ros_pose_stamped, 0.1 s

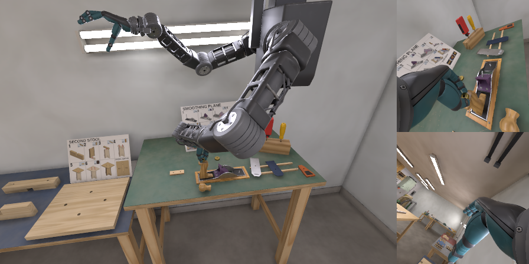R 720 126 699, 75 34 -57, 52 24 82, 96, tips 15 -12 123, 21 106 124, 4 106 125, -13 107 122. L 333 128 128, -1 0 -100, 54 84 0, 13, tips 15 -32 125, 21 -61 126, 4 -59 125, -12 -53 122. Base. Camera 254 862 680, 11 -87 -47, -99 -10 -5
right_pose: {position: {x: 0.7199, y: 0.1263, z: 0.6989}, orientation: {x: 0.477, y: 0.747, z: 0.390, w: 0.250}}
right_gripper: {position: 0.0960}
right_thumb: {thumb_x: 0.0150, thumb_y: -0.0121, thumb_z: 0.1231}
right_index: {index_x: 0.0211, index_y: 0.1057, index_z: 0.1242}
right_middle: {middle_x: 0.0040, middle_y: 0.1064, middle_z: 0.1253}
right_ring: {ring_x: -0.0125, ring_y: 0.1067, ring_z: 0.1216}
left_pose: {position: {x: 0.3332, y: 0.1275, z: 0.1278}, orientation: {x: -0.279, y: -0.960, z: 0.001, w: 0.005}}
left_gripper: {position: 0.0131}
left_thumb: {thumb_x: 0.0153, thumb_y: -0.0317, thumb_z: 0.1249}
left_index: {index_x: 0.0210, index_y: -0.0609, index_z: 0.1262}
left_middle: {middle_x: 0.0039, middle_y: -0.0588, middle_z: 0.1251}
left_ring: {ring_x: -0.0122, ring_y: -0.0525, ring_z: 0.1218}
base: {forward: 0.0000, left: 0.0000, turn_left: 0.000}

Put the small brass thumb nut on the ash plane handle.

right_pose: {position: {x: 0.7200, y: 0.1265, z: 0.6991}, orientation: {x: 0.477, y: 0.747, z: 0.391, w: 0.250}}
right_thumb: {thumb_x: 0.0149, thumb_y: -0.0120, thumb_z: 0.1231}
right_index: {index_x: 0.0211, index_y: 0.1056, index_z: 0.1242}
right_middle: {middle_x: 0.0039, middle_y: 0.1063, middle_z: 0.1253}
right_ring: {ring_x: -0.0126, ring_y: 0.1067, ring_z: 0.1216}
left_pose: {position: {x: 0.3346, y: 0.1264, z: 0.1297}, orientation: {x: -0.515, y: -0.857, z: 0.001, w: 0.005}}
left_gripper: {position: 0.0003}
left_thumb: {thumb_x: 0.0144, thumb_y: -0.0439, thumb_z: 0.1218}
left_index: {index_x: 0.0199, index_y: -0.0490, index_z: 0.1222}
left_middle: {middle_x: 0.0046, middle_y: -0.0552, middle_z: 0.1239}
left_ring: {ring_x: -0.0122, ring_y: -0.0528, ring_z: 0.1218}
base: {forward: 0.0001, left: 0.0000, turn_left: 0.000}
